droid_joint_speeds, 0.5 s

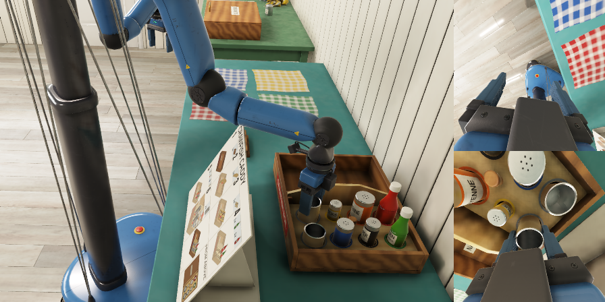R joints 61 14 76 0 -90 16, 294 -600 100, 0 0 -100, -97 -23 0, 52. L joints 32 0 113 0 -113 -15, 370 400 207, 0 0 -100, 30 -95 0, 94. Torso joints 841. Base. Camera -358 -1095 799, 49 66 -57, 82 -57 4

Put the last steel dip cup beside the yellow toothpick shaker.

[0.00, 0.01, -0.10, 0.00, 0.08, 0.00, 0.55, 0.00, 0.00, 0.00, 0.00, 0.00, 0.00, 0.00, 0.000, 0.000, 0.000, 0.000]
